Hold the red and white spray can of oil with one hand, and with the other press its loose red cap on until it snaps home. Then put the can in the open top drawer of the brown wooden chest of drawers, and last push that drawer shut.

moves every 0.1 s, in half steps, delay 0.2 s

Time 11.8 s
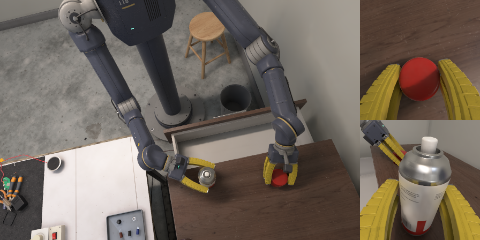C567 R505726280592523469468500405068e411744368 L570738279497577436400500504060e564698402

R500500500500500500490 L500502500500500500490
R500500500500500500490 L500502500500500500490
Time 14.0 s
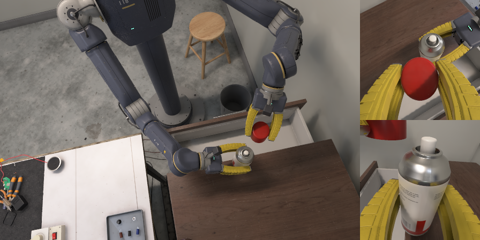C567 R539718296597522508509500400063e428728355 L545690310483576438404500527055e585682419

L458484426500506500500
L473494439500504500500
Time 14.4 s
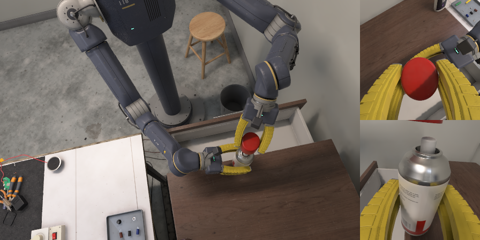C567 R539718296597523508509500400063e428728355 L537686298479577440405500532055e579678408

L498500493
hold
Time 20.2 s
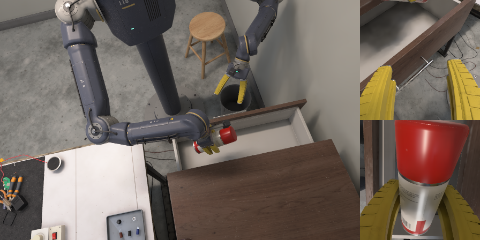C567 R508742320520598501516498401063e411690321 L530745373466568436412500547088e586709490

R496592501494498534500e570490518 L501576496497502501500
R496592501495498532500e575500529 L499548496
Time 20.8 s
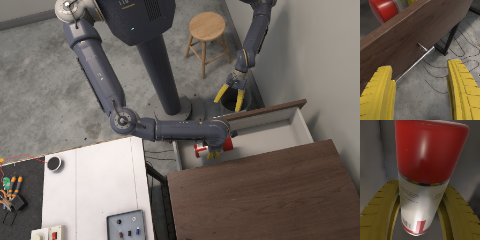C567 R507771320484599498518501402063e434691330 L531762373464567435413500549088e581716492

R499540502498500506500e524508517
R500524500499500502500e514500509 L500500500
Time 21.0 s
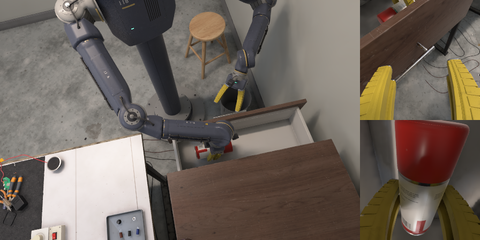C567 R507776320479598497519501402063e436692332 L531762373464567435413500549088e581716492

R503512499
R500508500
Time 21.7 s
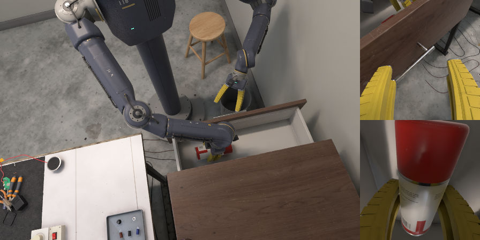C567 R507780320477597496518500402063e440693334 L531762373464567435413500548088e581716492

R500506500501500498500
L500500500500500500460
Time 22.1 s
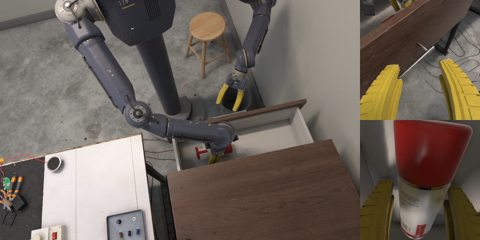C567 R507781320478597496519500402086e440694335 L531762373464567435413500548053e581716492

L500500500500500500460
hold
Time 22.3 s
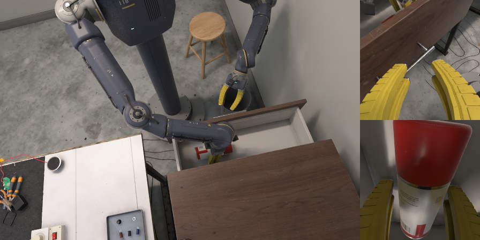C567 R507781320478597496519500402086e440694335 L531762373464567435413500549027e581716492

hold
hold
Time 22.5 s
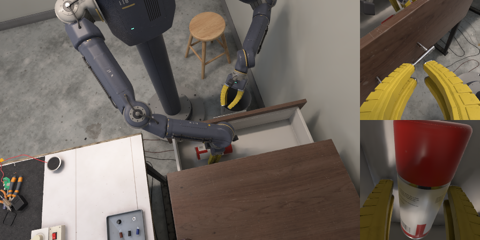C567 R507781320478597496519500402086e440694335 L531762373464567435413500548000e581716492

hold
R500498500
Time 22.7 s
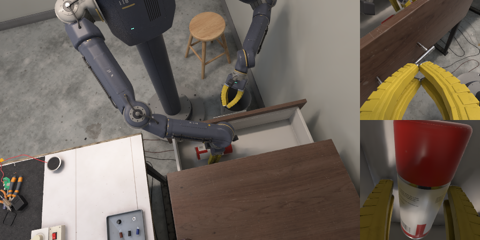C567 R507781320478597496519500402086e440694335 L531762373464567435413500548000e581716492

hold
R500492500
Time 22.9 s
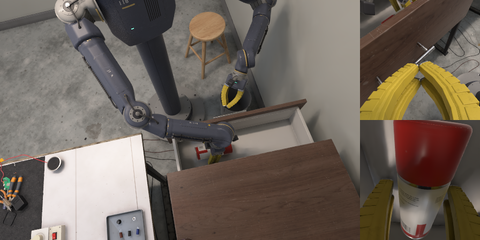C567 R507781320478597496519500402086e440694335 L531762373464567435413500548000e581716492

R500484500
R500464500
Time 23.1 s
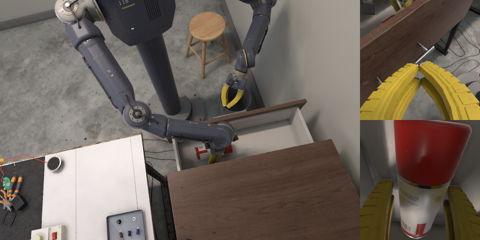C567 R507780320478597496519500402086e440693334 L531762373464567435413500548000e581716492

R500438500
R500414500 L502500494
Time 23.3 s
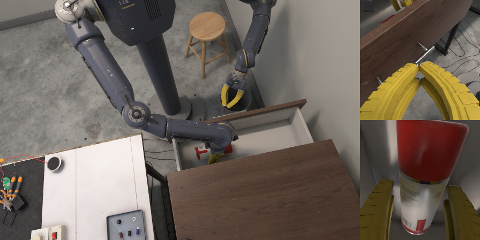C567 R507777320478597496519500402086e439691333 L531762373464567435413500548000e581716492

R500400500 L503500486
R500392500 L506500472
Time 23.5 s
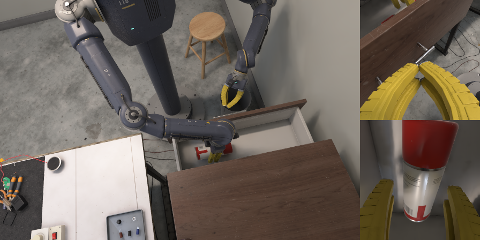C567 R507771320478598495519499402086e438689331 L531762373464567435413500549000e581716492

R500388500e488432474 L508500460
R493390502501504496500 L510500448
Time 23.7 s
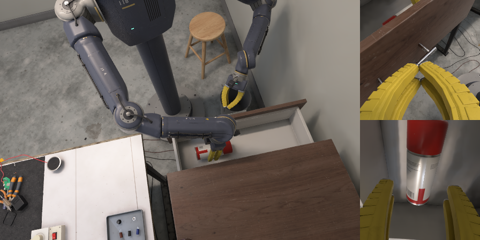C567 R507760320479598495519499402086e437682328 L531762371464567435413500548000e581716491

R486394504501506492500 L511498440
R475400506499510485500 L514500431
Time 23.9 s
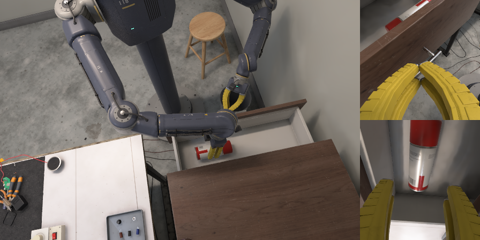C567 R506746320480598495518499402086e434672323 L532762364464567435413500549000e580718485

R463410508499514478500 L516500421
R454422509499518472500 L520500403
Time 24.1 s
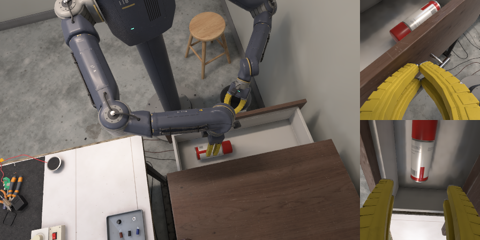C567 R505737321483598495516498401086e431669321 L533762360464567435413500549000e580719482

R451432508498520470500e394506471 L522500397500500500500
R449438512498520470500e395518480 L521500399
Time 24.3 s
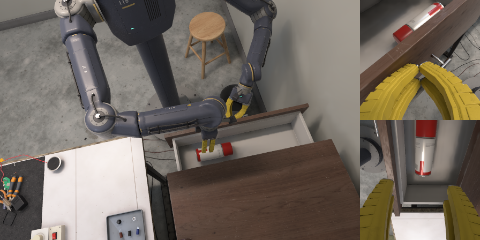C567 R501728322492600495510495401086e423665317 L535762352464567435413500549000e580720475

R450442510499520468500 L521500399
R452446509498520470500 L522500397
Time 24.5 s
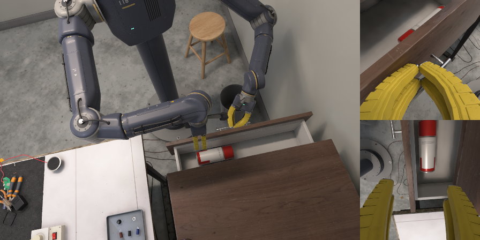C567 R494719323506600493500493400086e406666313 L537762339463567436413500549000e578721462

R457450508497518473500 L522500397
R468464508498512480500 L520500403
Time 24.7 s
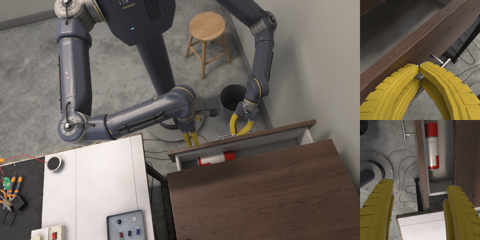C567 R489713324517598491492492401086e395667312 L539762329463567436413500549000e576721452

R482478504500508487500 L518500413
R491490501 L515500427
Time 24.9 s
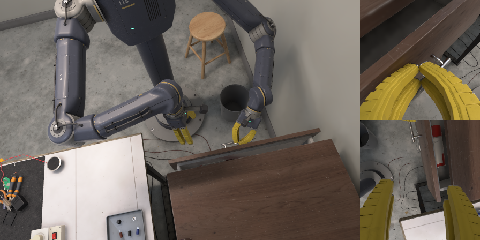C567 R486709325523597489487492401086e392668312 L540762322463567436413500550000e575721448

R498498499501502498500 L511500445
L510500461
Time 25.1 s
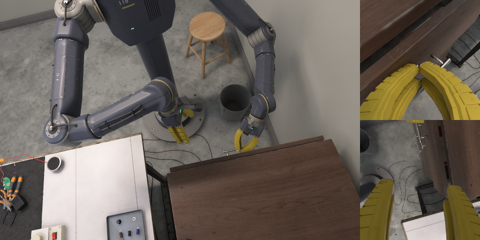C567 R484707326526596488485492401086e387668312 L542762312463567436413499549000e572719436

L507500469
L507500475
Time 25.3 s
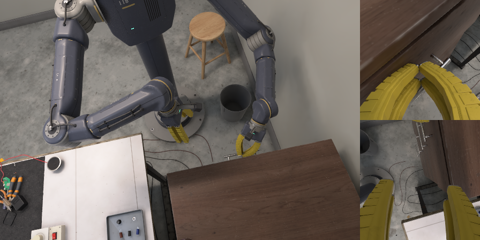C567 R484707326527596488484492402086e386669312 L543762309463567436413499549000e570718433

L505500480
L505500487
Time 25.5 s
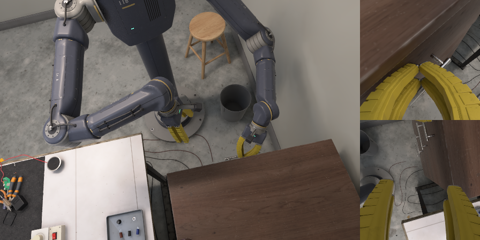C567 R484708326527596488484492402086e386669312 L543762306463567435413500549000e570718431

L505500487
hold
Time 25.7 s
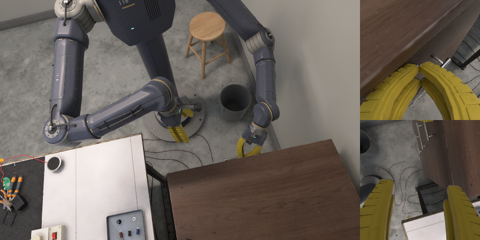C567 R484707326527596488484492402086e387669312 L543762306463567436413500549000e570718430

hold
hold
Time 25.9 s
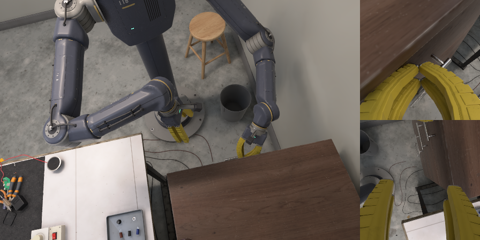C567 R484707326527596488484492402086e387669312 L543762306463567435413500549000e570718430

hold
hold
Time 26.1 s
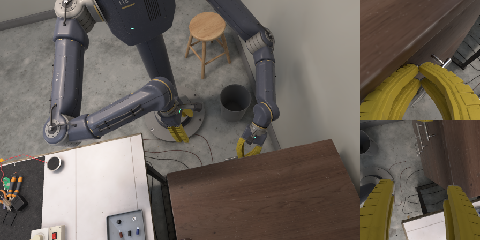C567 R484707326527596488484492402086e387669312 L543762306463567435413500549000e570718430

hold
hold
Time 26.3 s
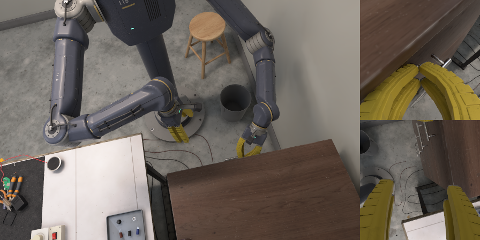C567 R484707326527596488484492402086e387669312 L543762306463567435413500549000e570718430

hold
L502496501500498500540
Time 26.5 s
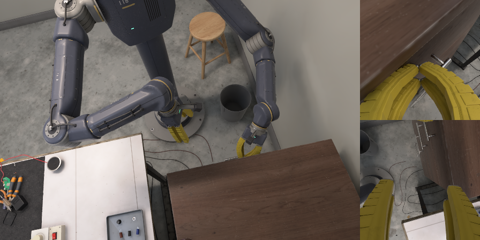C567 R484707326527596488484492402086e386669312 L543762306463567435413500549000e570718430

L498490516500498500540
R501500498 L492478542500500500540
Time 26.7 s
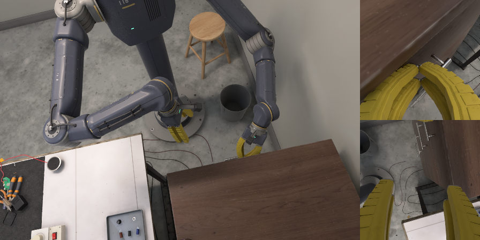C567 R484707326526596488484492402086e386669312 L543762306463567435413500549000e570718430

L487468566502500501540
R500500500 L487456574502500501540
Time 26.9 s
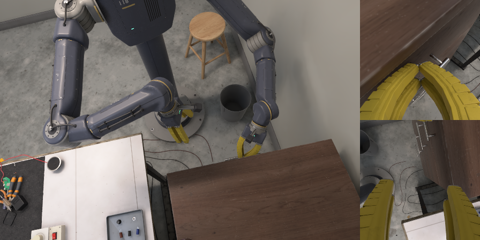C567 R484708325527596489484493402086e386669312 L542760310464567435413501549002e572718434

L486450576499500502540
L487446572499500502540e529490561
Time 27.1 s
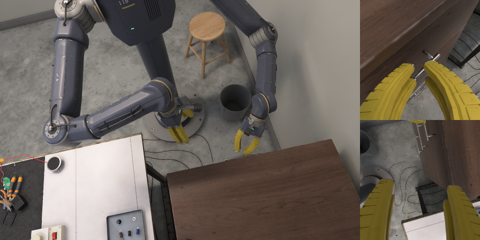C567 R484708325527596489485493401086e386669312 L541755318464567435413500549028e576717441

L487448566502502501540
L489458549500502500540
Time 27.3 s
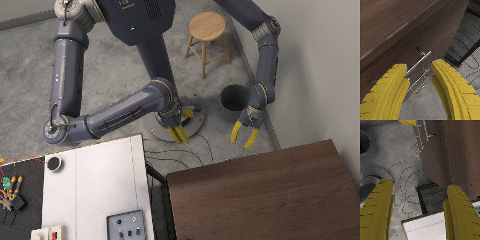C567 R484708325527596489484493401086e386669312 L540750325464567435412500548041e579716448

L492474533500502500540
L496488518501500503540
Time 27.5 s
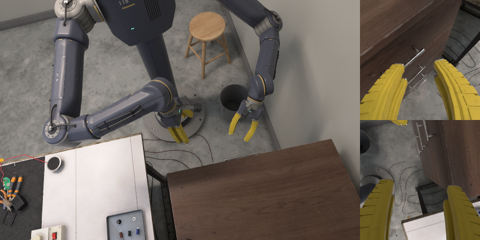C567 R484708325527596489484493401086e386669312 L539745331464567435413501548062e581714452

L500496506501500503534
hold
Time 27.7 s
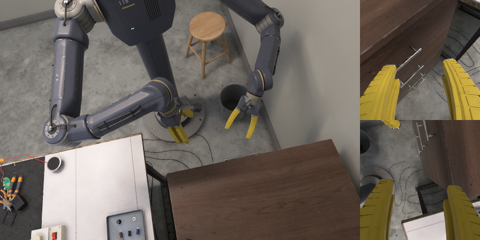C567 R484708325527596489484493401086e386669312 L538743333464567435413500548089e582713454

hold
hold
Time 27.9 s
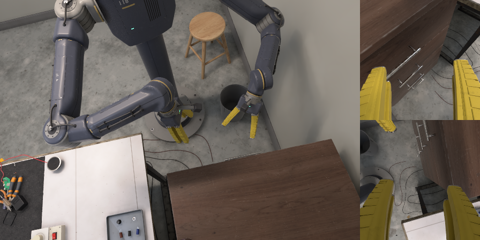C567 R484708325527596489484493402086e386669312 L538743333464567435413500549110e582713454

hold
hold
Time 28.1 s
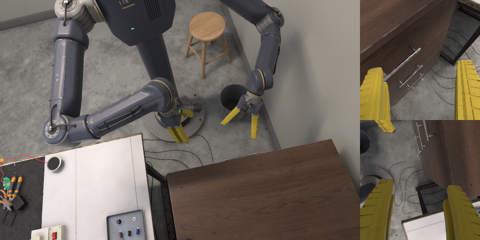C567 R484708325526596489484493402086e386669312 L538743333464567435413500549110e582713454

hold
hold
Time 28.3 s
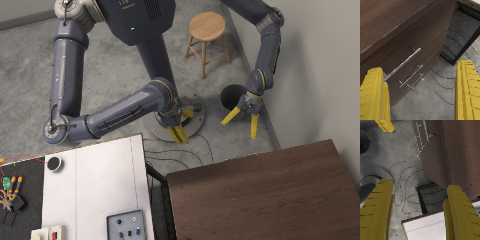C567 R484708325526596489484493402086e386669312 L538743333464567435413499549110e582713454

hold
hold
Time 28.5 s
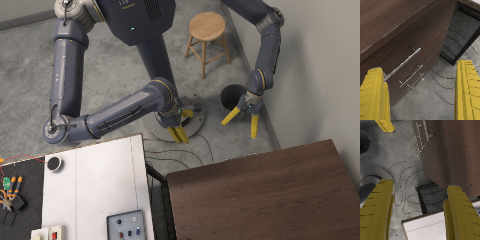C567 R484708325526596489484493402086e386669312 L538743333464567435413499549110e582713454

hold
hold
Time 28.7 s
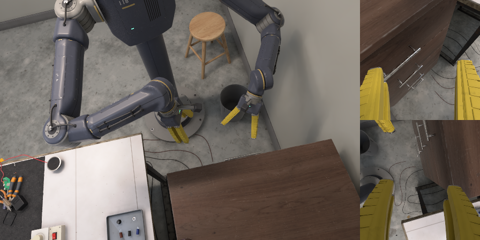C567 R484708325526596489484493402086e386669312 L538743333464567435413499549110e582713454

hold
hold
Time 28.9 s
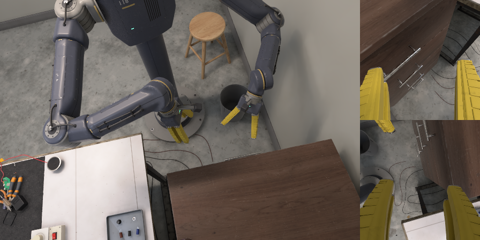C567 R484708325526596489484493402086e386669312 L538743333464567435413499549110e582713454

hold
hold
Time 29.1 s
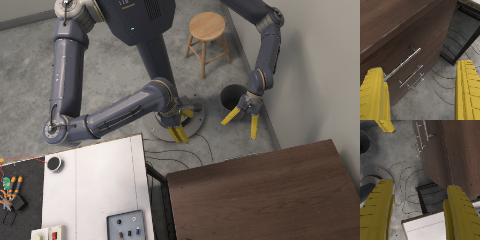C567 R484708325526596489484493402086e386669312 L538743333464567435413499549110e582713454

done
